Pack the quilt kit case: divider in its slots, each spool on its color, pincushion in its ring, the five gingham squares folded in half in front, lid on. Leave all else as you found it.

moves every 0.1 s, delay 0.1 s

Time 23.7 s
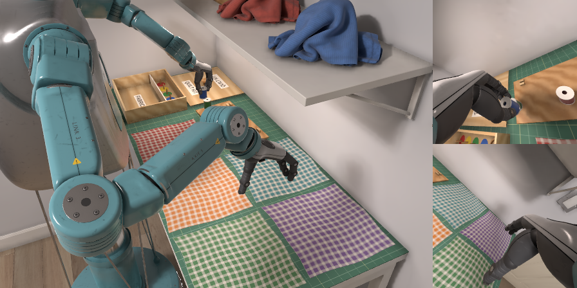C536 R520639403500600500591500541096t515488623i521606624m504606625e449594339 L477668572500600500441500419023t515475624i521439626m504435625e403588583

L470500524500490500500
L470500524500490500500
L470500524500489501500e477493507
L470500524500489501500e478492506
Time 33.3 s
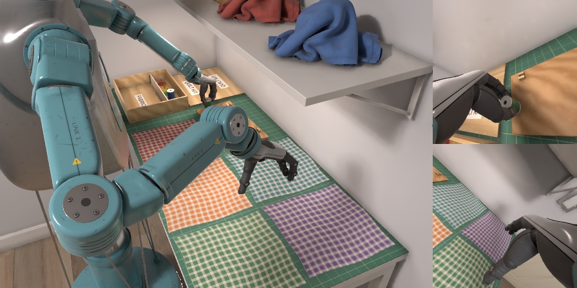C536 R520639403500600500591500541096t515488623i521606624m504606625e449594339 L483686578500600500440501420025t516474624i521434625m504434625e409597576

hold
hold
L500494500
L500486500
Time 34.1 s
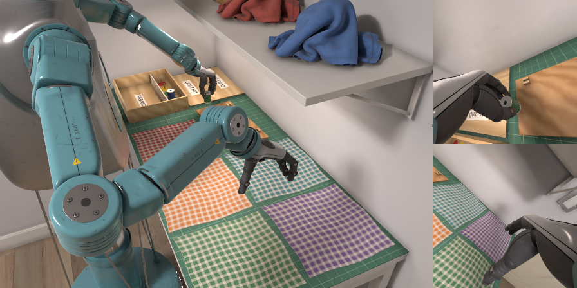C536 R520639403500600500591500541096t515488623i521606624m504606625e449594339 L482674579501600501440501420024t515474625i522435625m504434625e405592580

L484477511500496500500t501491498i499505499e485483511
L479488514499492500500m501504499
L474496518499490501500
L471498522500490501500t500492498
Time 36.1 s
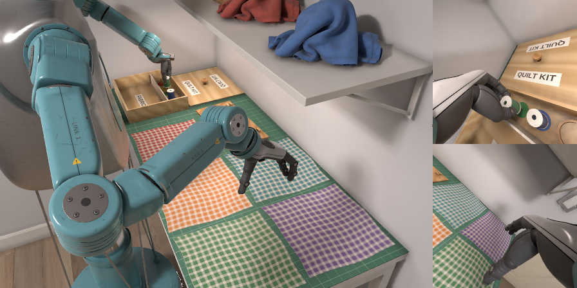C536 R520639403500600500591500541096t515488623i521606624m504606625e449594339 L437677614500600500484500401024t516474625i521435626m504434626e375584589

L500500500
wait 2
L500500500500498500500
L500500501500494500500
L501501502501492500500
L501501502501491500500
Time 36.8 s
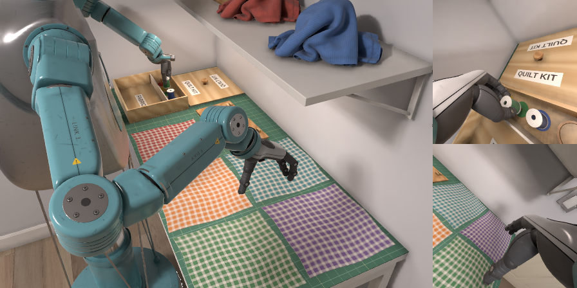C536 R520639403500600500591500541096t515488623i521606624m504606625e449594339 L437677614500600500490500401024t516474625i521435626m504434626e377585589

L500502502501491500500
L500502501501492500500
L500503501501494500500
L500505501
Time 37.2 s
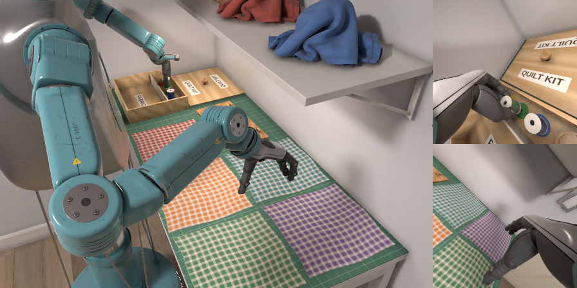C536 R520639403500600500591500541096t515488623i521606624m504606625e449594339 L438678615500600501502501400024t516474625i521435626m504434626e379587588

L500506500
L500506500e505500500
L500505500
L500505500
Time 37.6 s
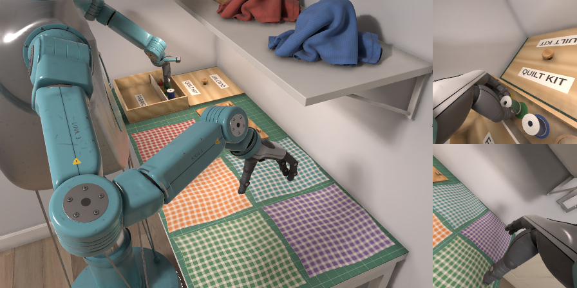C536 R520639403500600500591500541096t515488623i521606624m504606625e449594339 L438680615500600502503502400024t516474625i521435626m504434626e381587588

L500506500
L500506500
L500506500
L500506500
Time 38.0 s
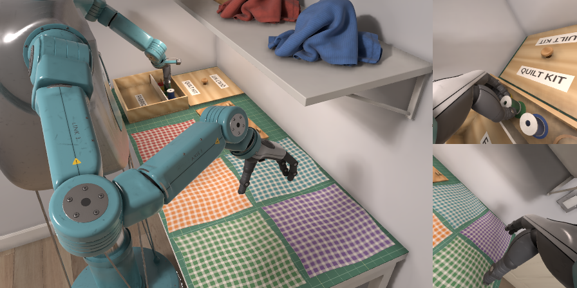C536 R520639403500600500591500541096t515488623i521606624m504606625e449594339 L438683615500600502503502400024t516474625i521435626m504434626e382589587

L500506500
L500506500
L500506500
L500505500
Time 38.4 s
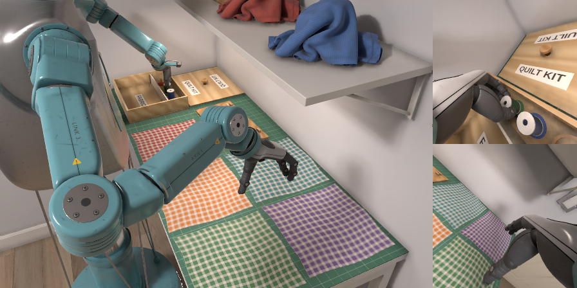C536 R520639403500600500591500541096t515488623i521606624m504606625e449594339 L438685615500600502503502400024t516474625i521435626m504434626e383590587

L500503500
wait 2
Lt499496499i500502499m500502499
Lt500501500i500501500m500501500
Li500499500m500499500
Lt500501500i500498500m500498500
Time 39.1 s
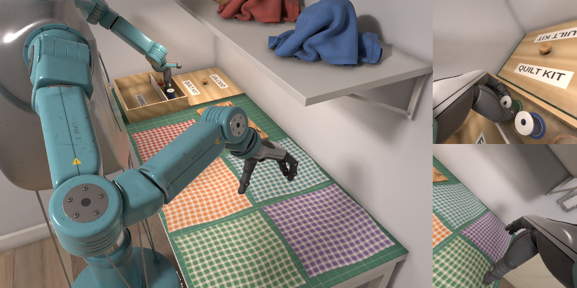C536 R520639403500600500591500541096t515488623i521606624m504606625e449594339 L438686615500600502503502400026t516475625i521434626m504434626e383591587

Lt500502500i500497500m500497500
hold
Li500498500m500498500
Lt500500499
L500498500t500499500
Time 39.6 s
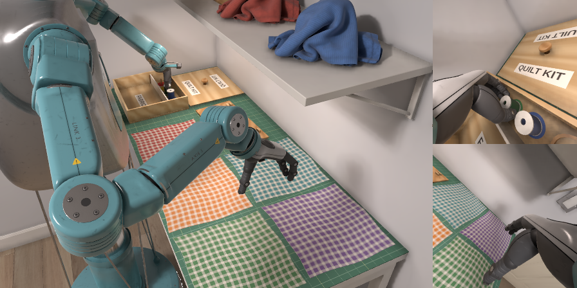C536 R520639403500600500591500541096t515488623i521606624m504606625e449594339 L437686615500600502503502400031t516477625i521431626m504430626e383591587

L500495500
L500491500m500501500
L500489500t499499500
L500488500
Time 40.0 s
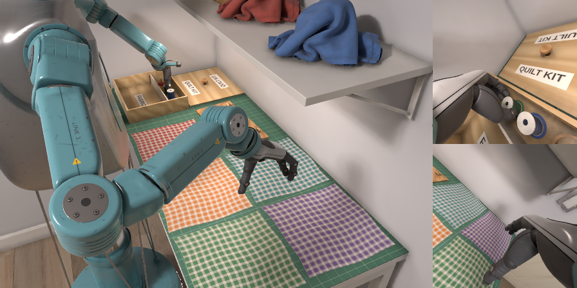C536 R520639403500600500591500541096t515488623i521606624m504606625e449594339 L437683615500600502503502400030t516476625i521431626m504431626e382589587

L500487501
L501490500
hold
L500499500
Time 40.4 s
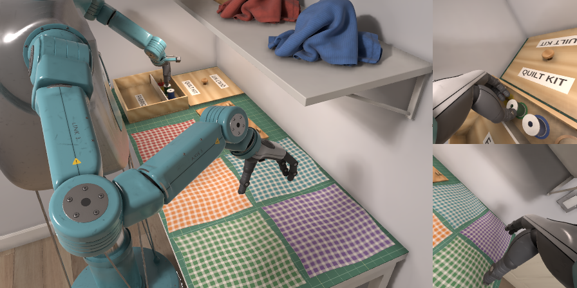C536 R520639403500600500591500541096t515488623i521606624m504606625e449594339 L438679615500600502503502400030t515476625i521431626m504431626e380587588

hold
hold
L500492500t500502500i500498500m500498500
L501485499t500507500i500493500m500493500
L505483495499501500500
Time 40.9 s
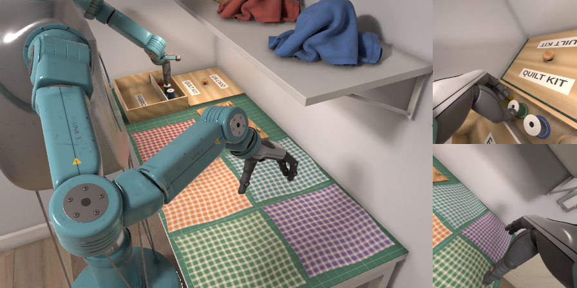C536 R520639403500600500591500541096t515488623i521606624m504606625e449594339 L438676615500600502503502400034t515478625i521428626m504429626e379586588

L510487488499504500500
L517493480500507500500
L522498473500509500500e514501499
L525500470500510500500
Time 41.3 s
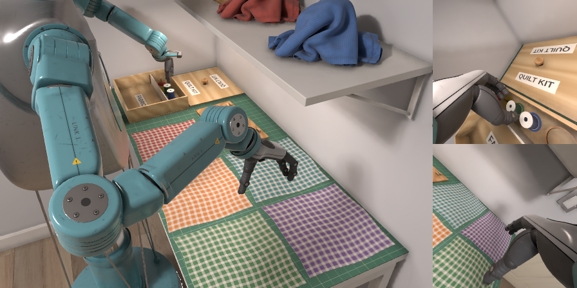C536 R520639403500600500591500541096t515488623i521606624m504606625e449594339 L444673607500600501494501400043t515482625i521424626m504424626e381585588

L526500470500510500500
L525501469499510501500
L525500470500510500500
L525500470500510500500
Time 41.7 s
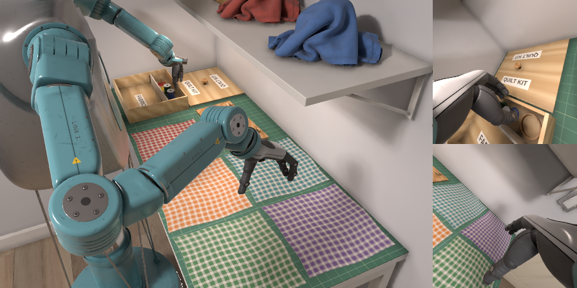C536 R520639403500600500591500541096t515488623i521606624m504606625e449594339 L454673594500600501480501402043t515482625i521424626m504424626e388588587

L525501469500510500500e521504496
L525501470499510500500
L525500470499510500500
L525500470500510500500
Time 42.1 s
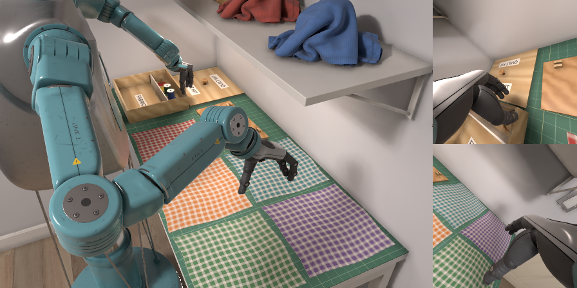C536 R520639403500600500591500541096t515488623i521606624m504606625e449594339 L464673580500600501466500406043t515482625i521424626m504424626e397590584

L525500469500510500500
L525500470500510500500e523504490
L525500470499510500500e523503490
L525500470499510500500e523503489
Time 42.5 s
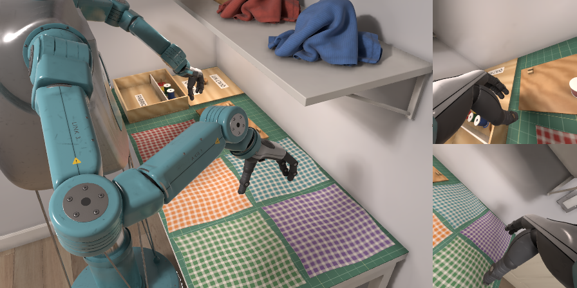C536 R520639403500600500591500541096t515488623i521606624m504606625e449594339 L474673567500600500452500412043t515482625i521424626m504424626e406592580

L525500470500510500500
L525499470500510499500
L525500470500510500500
L525500470500510500500
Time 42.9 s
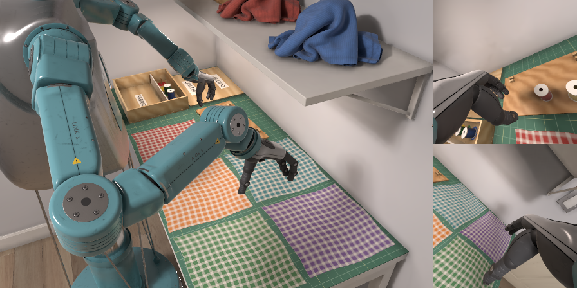C536 R520639403500600500591500541096t515488623i521606624m504606625e449594339 L484673554500600500440500420043t515482625i521424626m504424626e415594574

L526500469499510500500e523501484
L525500470499510499500e523500483
L524500471500510500500
L522500474500511500500
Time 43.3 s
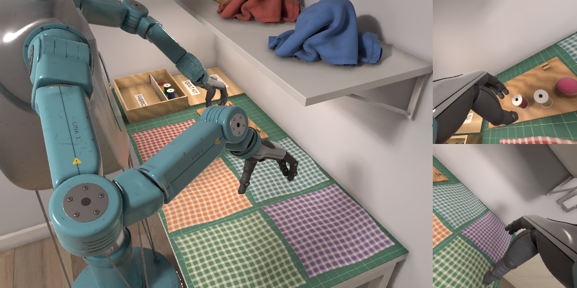C536 R520639403500600500591500541096t515488623i521606624m504606625e449594339 L494673541499600500429500430043t515482625i521424626m504424626e424595566

L519502477500511500500
L517509480500507499500
L514517482499503499500
L509522488
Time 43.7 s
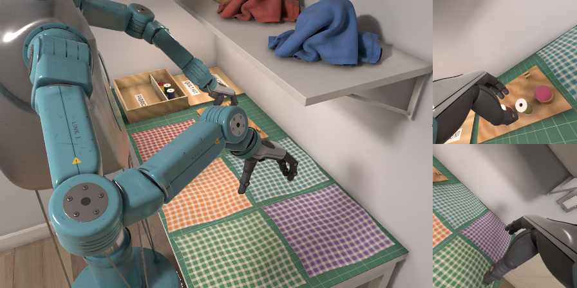C536 R520639403500600500591500541096t515488623i521606624m504606625e449594339 L501677532500600500422500438043t515483625i521424626m504424626e429598559

L503523495e505510487
L500520500
L500514501
L500508500
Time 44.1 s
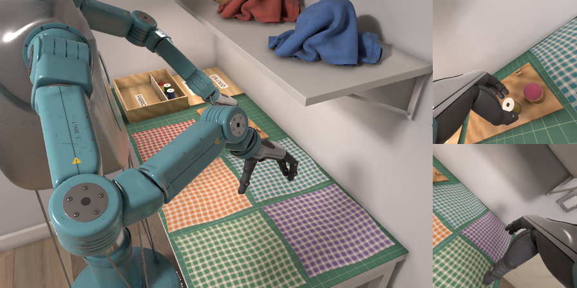C536 R520639403500600500591500541096t515488623i521606624m504606625e449594339 L502685531500600499422499438043t515483625i521424626m504424626e430602554

hold
L500500500
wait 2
Lt500493500i500506500m500506500
hold
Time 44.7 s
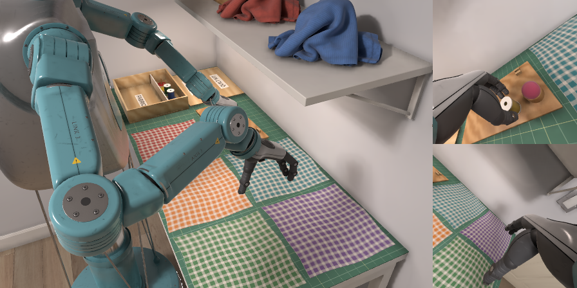C536 R520639403500600500591500541096t515488623i521606624m504606625e449594339 L502685531500600499422500438041t515481625i521425626m504425626e430602554

Lt500493500i500506500m500506500
Lt500495500i500506500m500506500
Lt500495500i500506500m500506500
Lt500495500i500506500m500506500
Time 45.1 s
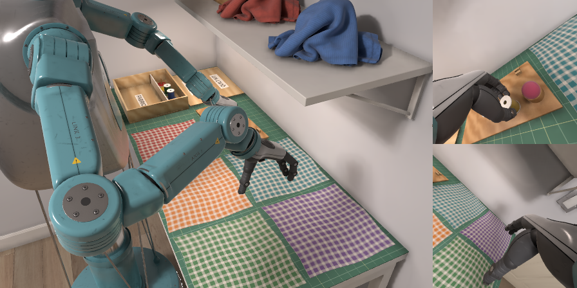C536 R520639403500600500591500541096t515488623i521606624m504606625e449594339 L502685531500600499422500438026t515474625i521433626m504433626e430602554

Lt500500499i500506500m500501500
Lt500496499i500502499m500502499
Lt501491497i500504498m500503498
Lt501488497i499504498m500504498
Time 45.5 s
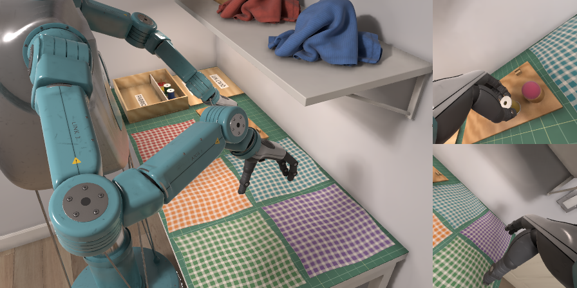C536 R520639403500600500591500541096t515488623i521606624m504606625e449594339 L502685531500600499422500438024t515474624i521435625m504434626e430602554

Lt501490498i499504499m500503499
Lt500492499
hold
Li500505499
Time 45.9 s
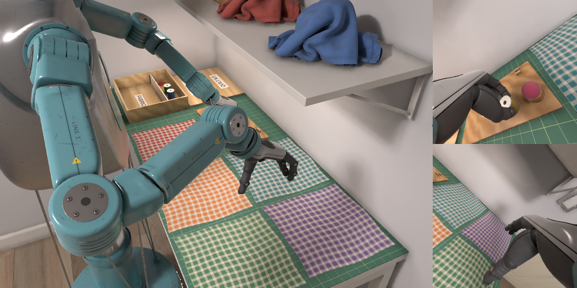C536 R520639403500600500591500541096t515488623i521606624m504606625e449594339 L502685531500600499422500438024t515473625i521435625m504434626e430602554

hold
hold
L500493500
L500486500
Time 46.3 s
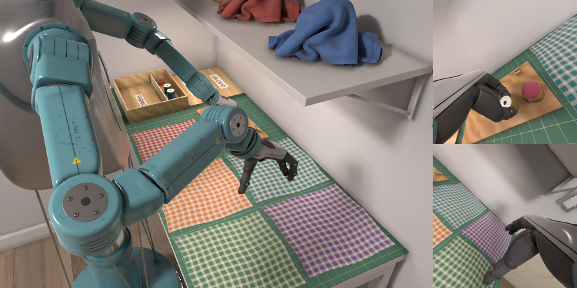C536 R520639403500600500591500541096t515488623i521606624m504606625e449594339 L502685530500600499422500438024t515473625i521435625m504434626e430602555

L500478500
L499473500
L496469506
L492469511e493480520
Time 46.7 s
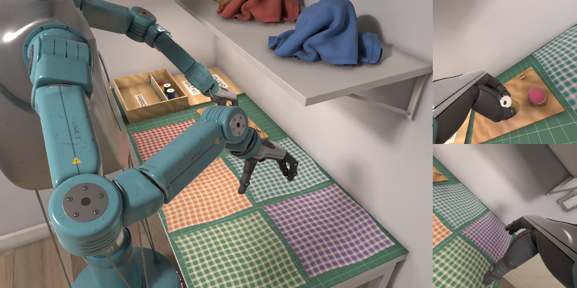C536 R520639403500600500591500541096t515488623i521606624m504606625e449594339 L501674531500600499422500438023t515473625i521435625m504434626e429597560

L488478516500497501500
L485489519500493501500t500490497i500505498m500504498
L481497524500491500500t500491498i500505499
L477499529501490500500t500492498i500504499m500504499
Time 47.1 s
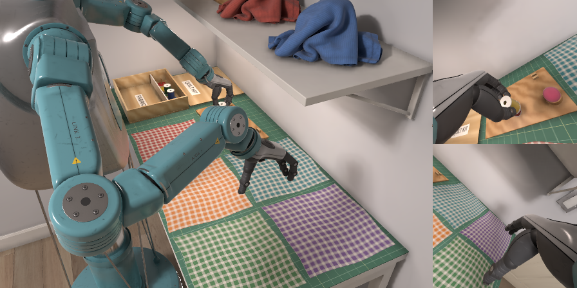C536 R520639403500600500591500541096t515488623i521606624m504606625e449594339 L495667540500600499427500432023t515473624i521435625m504434625e424593567

L475500532500490500500e479496518
L475500532500491501500e479494518
L476500532500491501500e478495517
L475501531500491500500e477496515
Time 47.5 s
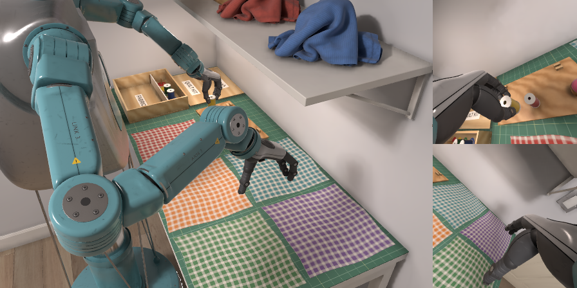C536 R520639403500600500591500541096t515488623i521606624m504606625e449594339 L485667553500600500437500422023t515473624i521435625m504434626e416591575

L475500532500491500500
L475500532500491500500
L475500532500491501500
L476500531501491501500
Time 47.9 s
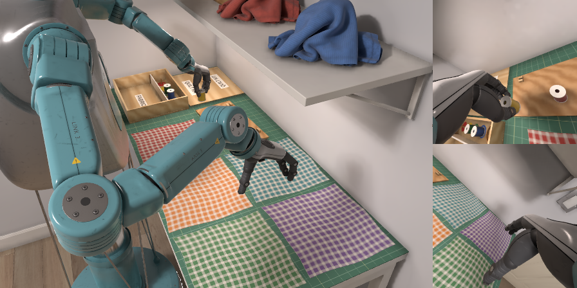C536 R520639403500600500591500541096t515488623i521606624m504606625e449594339 L475667567500600499448499415023t515473624i521435625m504434626e405589581

L476500531501491500500e478493510
L475500532500491500500e478492509
L475499532500491500500e477493508
L475500532500490500500e478494507
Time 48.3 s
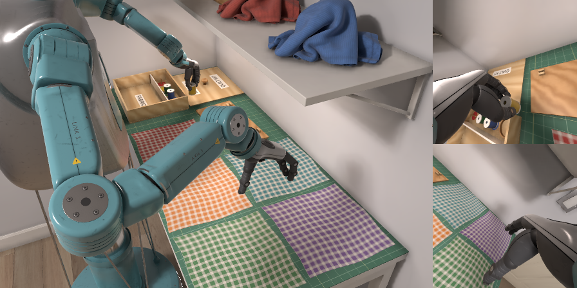C536 R520639403500600500591500541096t515488623i521606624m504606625e449594339 L466667581500600500460500409023t515473624i521435625m504434626e396587585

L475500531500491500500
L476500532500491500500
L476500532501491500500
L475500532501491500500
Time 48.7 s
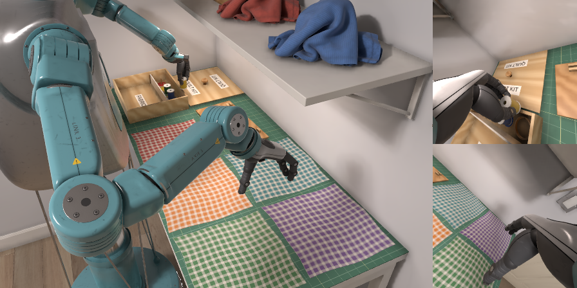C536 R520639403500600500591500541096t515488623i521606624m504606625e449594339 L456667595500600500472500404023t515473624i521435625m504434626e387584588

L475499532500491500500
L475499531500491500500
L475500531500491500500
L476500532500491500500e488493501
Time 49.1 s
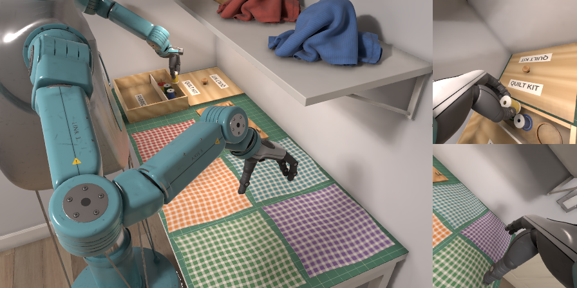C536 R520639403500600500591500541096t515488623i521606624m504606625e449594339 L446667609500600500485500401023t515473624i521435625m504434626e378583589

L476500532500491500500
L476499531501491500500t499493498
L477501527501491500500
L481503524500491500500
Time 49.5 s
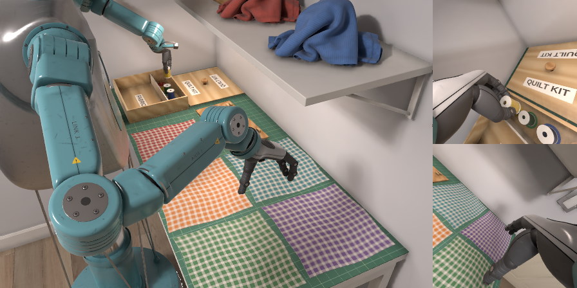C536 R520639403500600500591500541096t515488623i521606624m504606625e449594339 L436667622500600501498501400023t515473624i521435625m504434626e374580589

L488512517
L493520510
L497521504
L499517501501500500500
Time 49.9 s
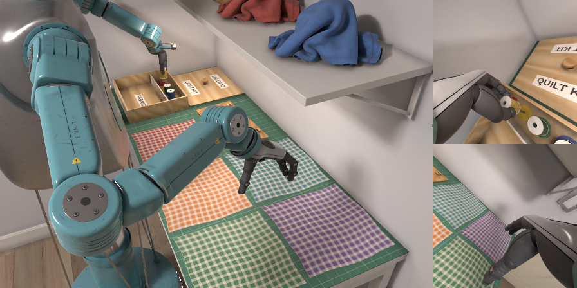C536 R520639403500600500591500541096t515488623i521606624m504606625e449594339 L433674627500600500503500400023t514473624i521435625m504434626e375583589

L500509500
Lt500491498i499505498
hold
hold
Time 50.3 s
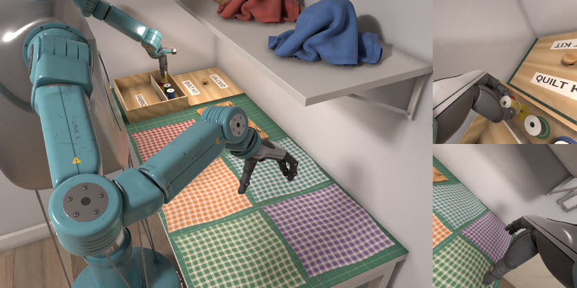C536 R520639403500600500591500541096t515488623i521606624m504606625e449594339 L433676627500600501503501400023t514473624i521436625m504434626e376584589

L500501500500500501500
L499503500
L499505499500500502500
L500506499
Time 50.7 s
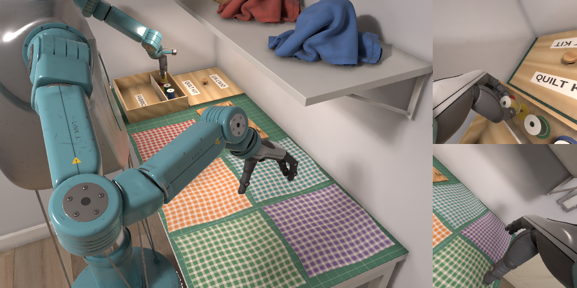C536 R520639403500600500591500541096t515488623i521606624m504606625e449594339 L432678627498600501503501400023t514473624i521436625m504434626e377585588

L500506499
L500506500
L500506500
L500506500
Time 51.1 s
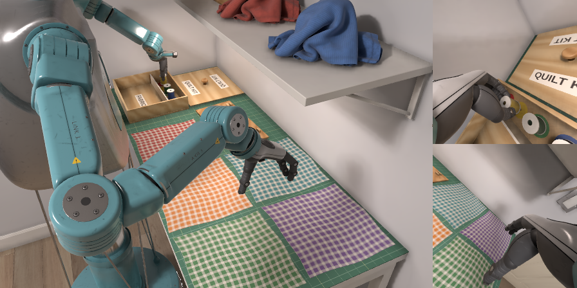C536 R520639403500600500591500541096t515488623i521606624m504606625e449594339 L433680627498600501503501400023t514473624i521436625m504434626e378587588

L500506500i500504499m501505498
L500506500
L500506500e505500500
L500506500
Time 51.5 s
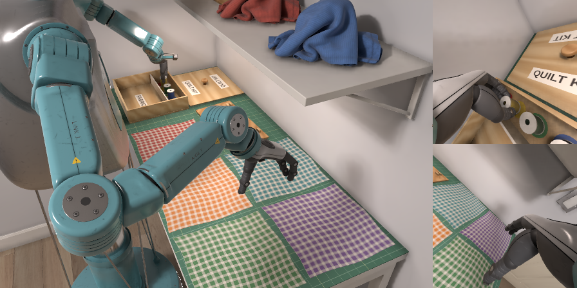C536 R520639403500600500591500541096t515488623i521606624m504606625e449594339 L432683627498600501503501400023t514473624i521436625m504434626e380588588

L501505500
L500505500
L500505500
L500506500
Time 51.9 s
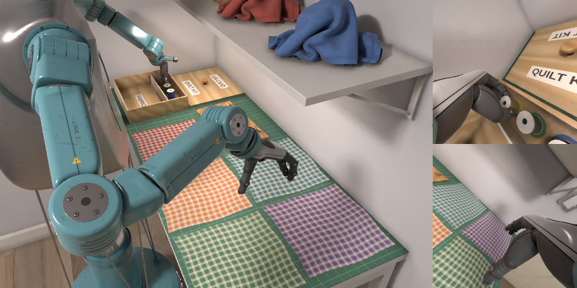C536 R520639403500600500591500541096t515488623i521606624m504606625e449594339 L432685627498600501503501400023t514473624i521436625m504434626e381589587

L500506500
hold
hold
L500500500t501489498i500505499
hold
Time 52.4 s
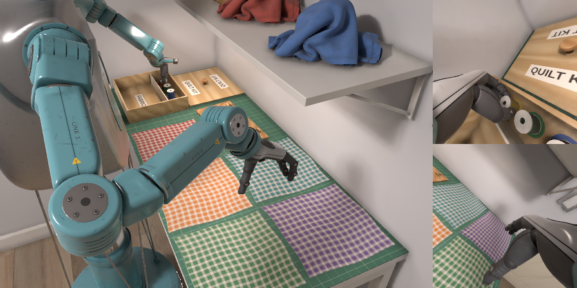C536 R520639403500600500591500541096t515488623i521606624m504606625e449594339 L433686627498600501503501400023t514473624i521436625m504434626e382589587

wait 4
Lt501494499i499503499m500503499
Lt500499500i500501500m500501500
Lt500501500i500499500m500499500
Lt500501500i500498500m500498500
Lt500502500i500497500m500498500
Lm500498500
hold
hold
L500499500i500499500
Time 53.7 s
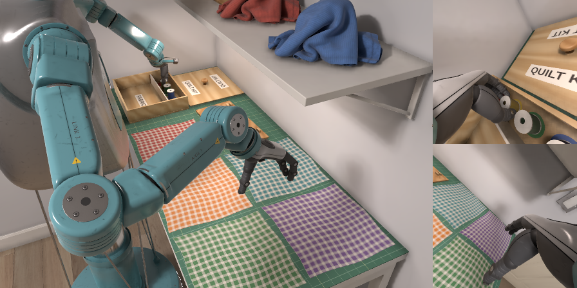C536 R520639403500600500591500541096t515488623i521606624m504606625e449594339 L433686627498600501503501400029t514476625i521432625m504431626e382589587

L500495500t501500500
L500491500
L500489500
L500488500
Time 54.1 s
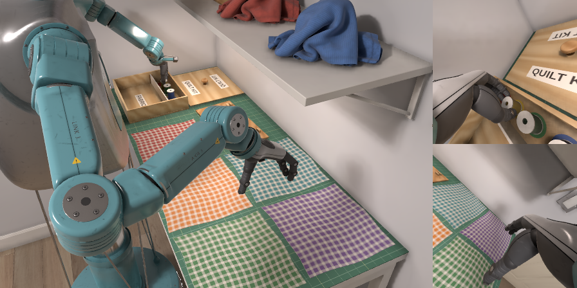C536 R520639403500600500591500541096t515488623i521606624m504606625e449594339 L433683627498600501503501400030t515476625i521431625m504430626e380588588

L500488500
L500490500
hold
hold
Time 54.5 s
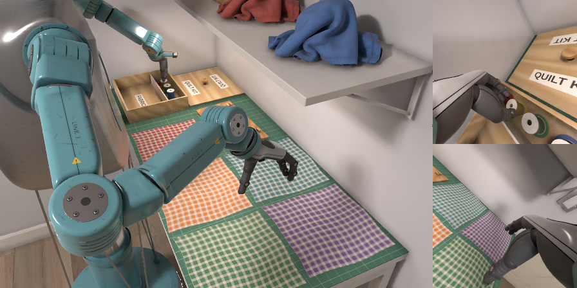C536 R520639403500600500591500541096t515488623i521606624m504606625e449594339 L433679627498600501503501400030t515476625i521431625m504430626e378586588

hold
L500492500t500504500i500495500m500496500
L501484499t500507500i500493500m500493500
L506483493500502500500
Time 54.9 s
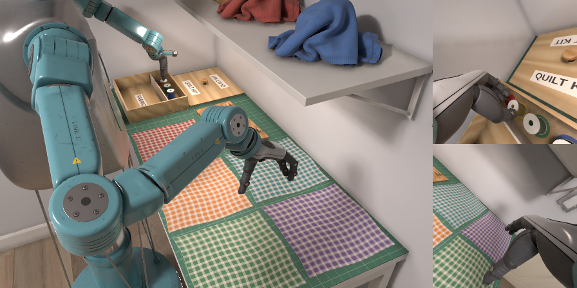C536 R520639403500600500591500541096t515488623i521606624m504606625e449594339 L433676627498600501503501400037t515479625i521427625m504427626e377584589

L512488486500505500500
L519493478500507500500
L524498473500509500500
L527500469499510500500
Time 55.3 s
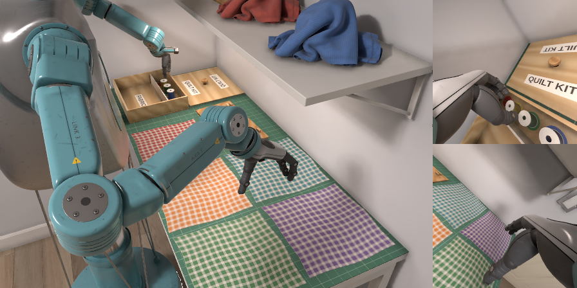C536 R520639403500600500591500541096t515488623i521606624m504606625e449594339 L440673618498600501494501400043t515482625i521424625m504424626e378584589

L527501469499510500500e515502499
L527501469500510500500e517502499
L527500469500510500500
L527500469499510500500
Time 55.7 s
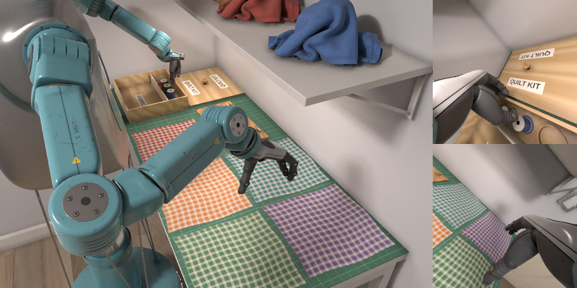C536 R520640403500600500591500541096t515488623i521606624m504606625e449594339 L450673604498600501479501402043t515482625i521424625m504424626e385585588

L526500470499510500500
L526501469500510500500
L527501469500510499500
L527500469499510499500e521503495
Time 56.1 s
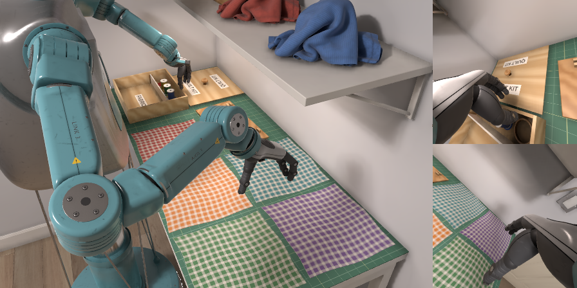C536 R520639403500600500591500541096t515488623i521606624m504606625e449594339 L461673591499600501465500406043t515482625i521424625m504424626e392588586

L527500469499510500500
L527500469500510500500
L527500469500510500500
L527500470500510499500
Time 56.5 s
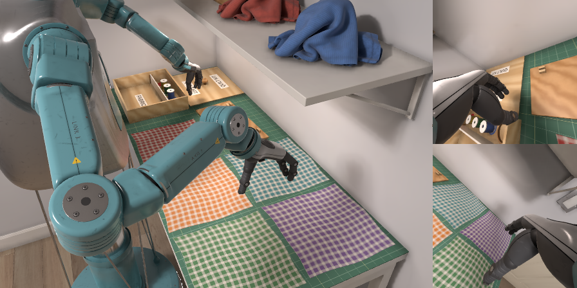C536 R520639403500600500591500541096t515488623i521606624m504606625e449594339 L472673577499600501452500412044t515482625i521424625m504424626e401590582

L526500470500510499500e523503490
L526500469499510500500
L527500469499510500500
L527501469500510500500
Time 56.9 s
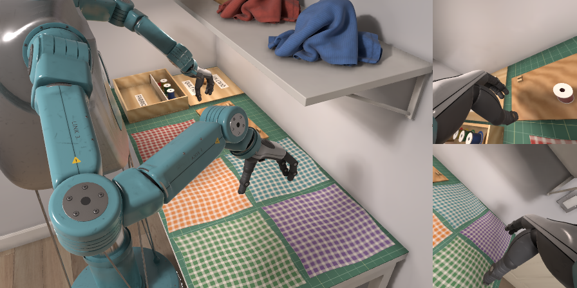C536 R520639403500600500591500541096t515488623i521606624m504606625e449594339 L483673564499600500439500420044t515482625i521424625m504424626e411592577

L526501469500510499500
L525500472499511499500e521501487
L523501474499511500500
L520506477500508500500
